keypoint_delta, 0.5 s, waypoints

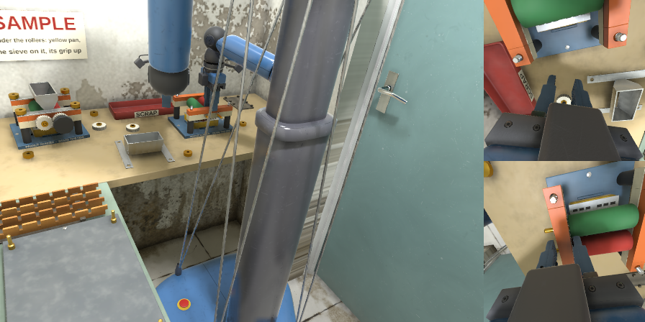R -50 465 1125, 1 100 0, -52 1 85, 29. L -202 469 1123, 0 100 0, 16 0 -99, 29. Base. Camera 572, 6 51 86, 99 -12 0

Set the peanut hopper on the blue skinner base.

R527479518496500500496499500 L465521327536500463461499540 B500500500
